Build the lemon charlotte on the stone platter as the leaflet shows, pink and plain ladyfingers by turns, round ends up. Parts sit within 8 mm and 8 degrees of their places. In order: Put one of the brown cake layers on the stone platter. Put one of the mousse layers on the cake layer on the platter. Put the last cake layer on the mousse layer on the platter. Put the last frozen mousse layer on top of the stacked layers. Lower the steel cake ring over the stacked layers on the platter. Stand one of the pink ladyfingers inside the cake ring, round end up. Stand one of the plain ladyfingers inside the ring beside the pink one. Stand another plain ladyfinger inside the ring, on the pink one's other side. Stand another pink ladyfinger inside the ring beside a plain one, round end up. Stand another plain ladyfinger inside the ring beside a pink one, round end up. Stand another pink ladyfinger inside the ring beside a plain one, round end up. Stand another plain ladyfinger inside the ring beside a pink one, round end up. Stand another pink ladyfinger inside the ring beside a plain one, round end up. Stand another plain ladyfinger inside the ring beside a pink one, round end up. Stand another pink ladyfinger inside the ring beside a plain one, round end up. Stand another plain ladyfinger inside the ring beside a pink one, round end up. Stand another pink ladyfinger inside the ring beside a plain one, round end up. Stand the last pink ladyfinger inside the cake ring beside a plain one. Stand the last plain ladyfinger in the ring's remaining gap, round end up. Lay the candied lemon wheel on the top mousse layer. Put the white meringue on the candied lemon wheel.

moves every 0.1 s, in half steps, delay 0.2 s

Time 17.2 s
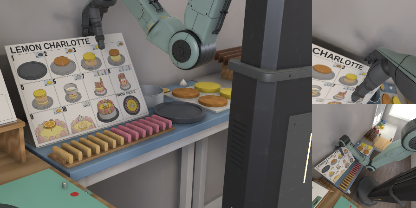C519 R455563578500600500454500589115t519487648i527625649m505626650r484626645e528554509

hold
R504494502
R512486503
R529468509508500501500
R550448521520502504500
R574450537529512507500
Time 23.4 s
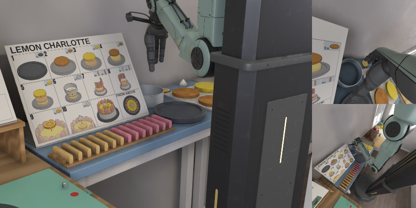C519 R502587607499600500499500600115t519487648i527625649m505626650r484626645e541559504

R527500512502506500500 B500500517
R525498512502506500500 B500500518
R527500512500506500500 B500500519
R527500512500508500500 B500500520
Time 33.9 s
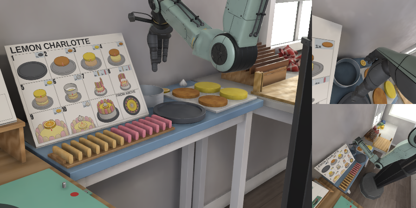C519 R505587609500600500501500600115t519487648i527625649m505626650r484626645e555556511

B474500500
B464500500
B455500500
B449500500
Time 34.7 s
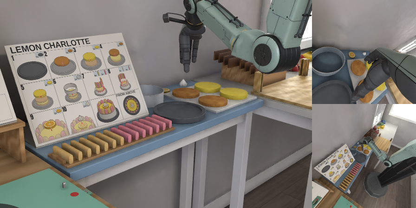C519 R535587608500600500501500600115t519487648i527625649m505626650r484626645e582556511

B460500500
B470500500
B481500500
hold
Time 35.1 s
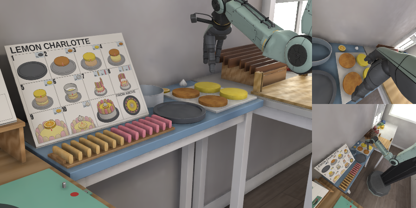C519 R556587608500600500501500600115t519487648i527625649m505626650r484626645e603556511

hold
B500500500
R498506500
R504518500e500518500
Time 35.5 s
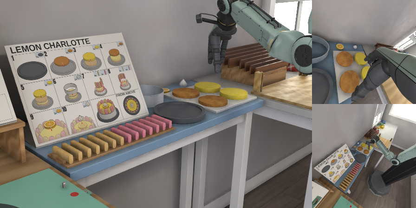C519 R558587608500600500501500600115t519487648i527625649m505626650r484626645e608557511

R504534500e500536500
R500546500e502544498
R496550500e502542498
R498546500e502542498
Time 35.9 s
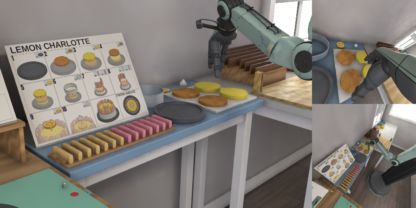C519 R559593608500600500501500600115t519487648i527625649m505626650r484626645e609560510

R502536500e500542500
R502522500e498536502
hold
hold
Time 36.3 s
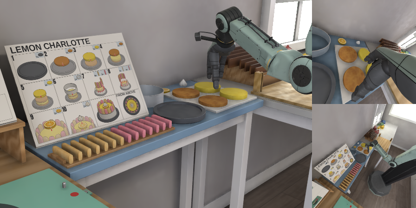C519 R558602608500600500501500600115t519487648i527625649m505626650r484626645e609570510

hold
hold
hold
hold
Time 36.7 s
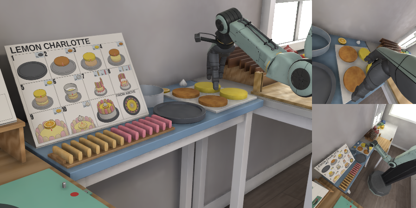C519 R558602608500600500501500600115t519487648i527625649m505626650r484626645e608572511

Ri501500500r500492501
Ri502500500m501500500r500462497
Ri503500500m502500500r502429468
Rm503500500r502438444
Rr504469443
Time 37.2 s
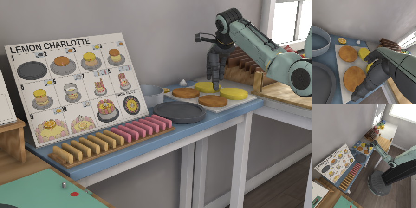C519 R558602608500600500501500600115t519487648i529625649m506626650r483597644e608572511

Rr501494468
hold
Rr500500497
R502514500
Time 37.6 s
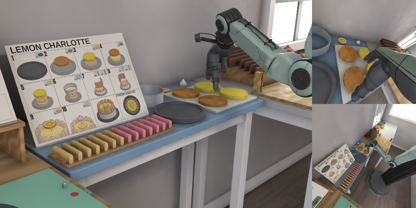C519 R558602608500600500501500600115t520487647i530625649m508626650r486549582e608572511

R502544504
R502560504
R502552502
R502536500
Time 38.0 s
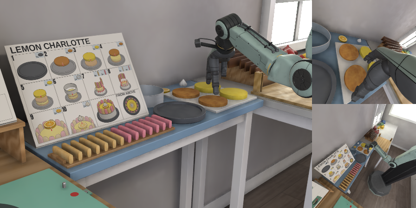C519 R559609609500600500501500600115t519487647i530625649m508626650r486549580e609572510

R500516500
R500504500
hold
hold
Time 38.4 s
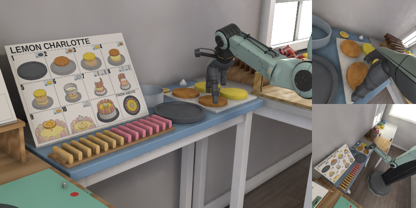C519 R559615609500600500501500600115t519487647i530625649m508626650r486549580e610572508

R500512500t500503501i500494501m500497500
R502524498t500506501i500491501m500493500
R502522498t500509501i500494500m500491500
R500510500i500496500m500495500
Rt500504500i500503500m500495500
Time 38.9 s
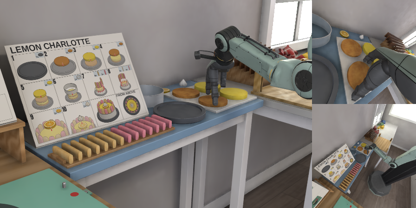C519 R559618609500600500501500600111t520490648i530619650m508622650r486549580e610572508

R500500500t500501500i500499500m500499500
Rt500505501i500496500m500497500r500500498
Rt500509502i500494501m500496501r500500496
R500500500t500511502i500495501m500495500
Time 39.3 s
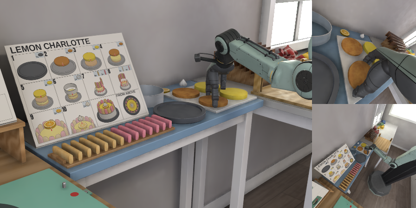C519 R559619609500600500501500600102t520495649i530616650m508617650r486549580e611572508

Rr500500496
R500498500i500495500m500495500r500500497
R500492500r500500497
R500482500m500495500r500501497
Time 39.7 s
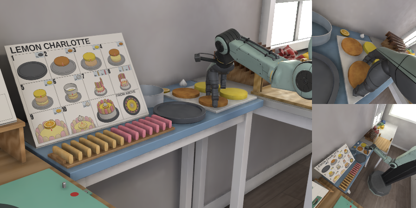C519 R559619609500600500501500600098t520498649i530615650m508616650r486549575e611572508

R496474496500498500500
R478466482t500509501i500496501r500501497
R458464464
R437472446i500495501m500495500r500501497
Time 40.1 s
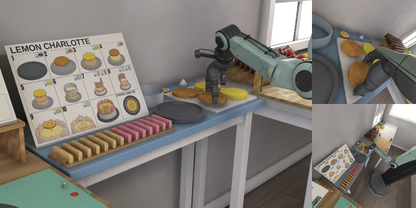C519 R558615608500600500500500600096t520499650i531614650m508614650r486550572e610572508

R421484431
R415492426
R417498427r500501499
R424506435
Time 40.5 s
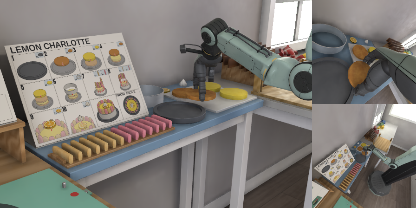C519 R543609596500600501500499600094t520500650i530613650m509614650r486551568e608572506

R434514444
R458522464
R480526484
R495518494
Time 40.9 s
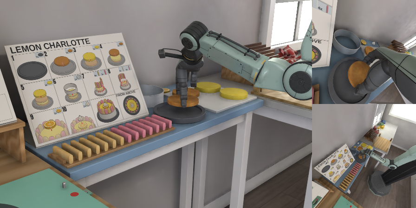C519 R528611582500600501500499600093t520500650i530612651m509613650r486552568e602572505

R500506498
hold
R500500500
R500502500
R500510500
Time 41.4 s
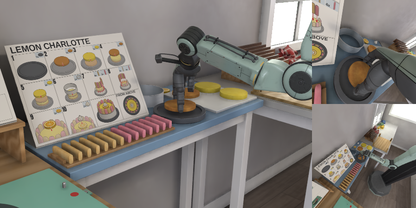C519 R526614581500600500500500600093t520501650i530612651m509613650r486552568e602572505

R498516500
R498514500
R500510500t501507500
Rm499497500
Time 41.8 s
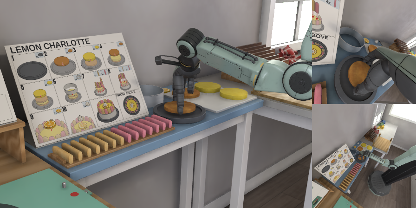C519 R526616581500600500500500600092t520501650i530612651m509613650r486552568e602572505

R500502500m499496500
Rt500507500i500495500m499495500
R500500500
hold
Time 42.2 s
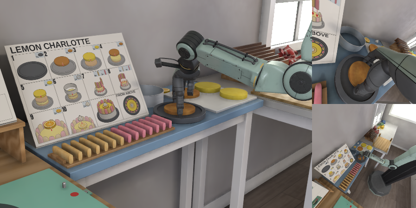C519 R526618581500600500500500600091t520502649i530612651m508613650r486552568e602572505

Rt500506500i500497500m500497500
Rt500504500i500498500m500498500
R500502500t500501500i500499500m500499500
Rt500500501i500501500m500501500
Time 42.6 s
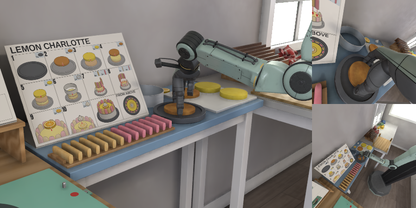C519 R526618581500600500500500600090t520501649i530610650m508611650r486552568e602572505

R500502500t500499500
Ri500501500m500501500
Rt500499500i500501500m500502500
Rt500497500i500503500m500503500
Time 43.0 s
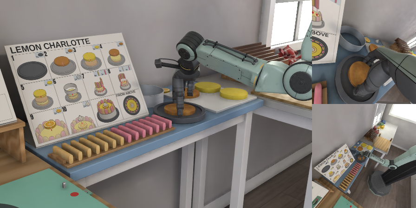C519 R526618581500600500500500600093t520500649i530611650m508612650r486552568e602572505

Rt500493500i500507500m500507500r500499503
R500498500t500491500i500507501m500509500r500499506
R500494500t500492499i500505500m500509500r500499506
R500488500t500495499i500506499m500506500r500499506
R500476500r500499505
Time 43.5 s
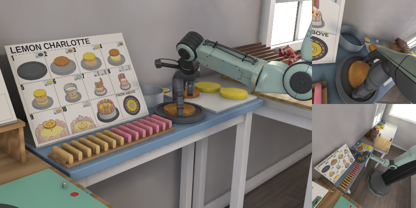C519 R526618581500600500500500600109t520492649i531620650m508620650r486551571e602572505

R504466504r500498505
R524464522
R548466546
R572476566
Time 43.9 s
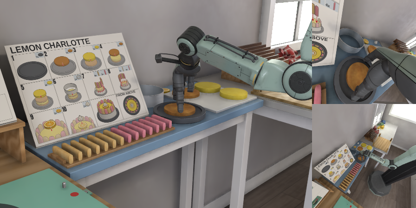C519 R527613582500600500500500600115t520487648i530623650m508626650r486549578e602572505

R586486578
R590494582500502500500
R588496582
R588496582
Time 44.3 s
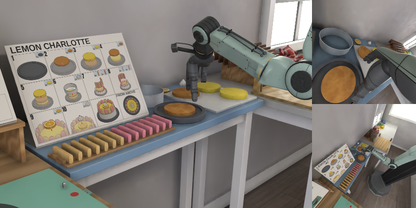C519 R541608595500600499500501600115t520487648i530623650m508626650r486548580e606572507

R590498584
R590500584
R590504582
R583510577
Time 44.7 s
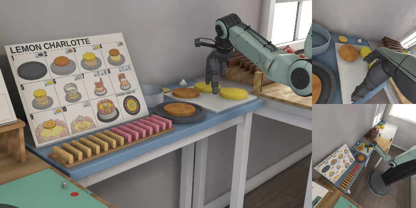C519 R561607613499600499501501600115t520487648i530623650m508626650r486548580e609571512

R572518566
R546526544
R522530520
R504522504
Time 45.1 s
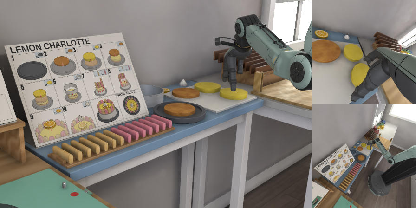C519 R579609629499600499501501600115t520487648i530623650m508626650r486548580e611570520

hold
hold
hold
R500514502t500502500i500499500m500498500
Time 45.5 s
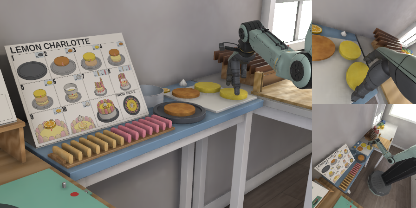C519 R582614632500600499501501600115t520487648i530623650m508626650r486548580e612570521

R502528502t500505501i500496500m500495500
R502524500t500506501i500497500
R500512498t499507501i501502499m500495500
R500504498t499506500i501508498m500495500
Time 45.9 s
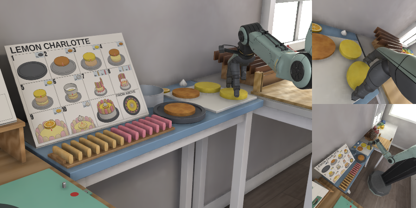C519 R582617632500600499501501600112t520490648i530618651m508623650r486548580e612570521

Rt500501500m500495500
Rt500499500m500495500
Rt500504501i500501500m500499500
Rt500509501i500497501m500498500r500501498
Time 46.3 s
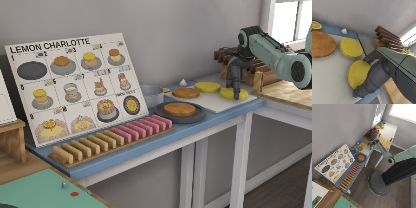C519 R582618632500600500501500600105t519495648i531621650m508618650r486548580e612570520

Rt500513501i500496501m500497500r500500496
R500496500i500496501m500494500
R500492500i500497501m500492501r500500497
R500482502t499509501m500490500r500500497
